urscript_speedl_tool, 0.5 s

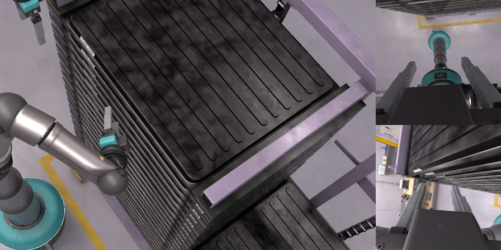R -50 1142 526, -8 45 89, 34 85 -40, 44. L -264 1040 724, 0 100 0, 60 0 -80, 80. Camera 2739, 12 90 41, 99 -13 0

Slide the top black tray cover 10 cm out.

speedl(in_tool([0.027, 0.042, 0.007, 0.43, 0.46, 0.29]), a=5) # right
rq_move(115) # right
speedl(in_tool([0.000, 0.000, 0.000, 0.00, 0.00, 0.00]), a=5) # left
rq_move(0) # left
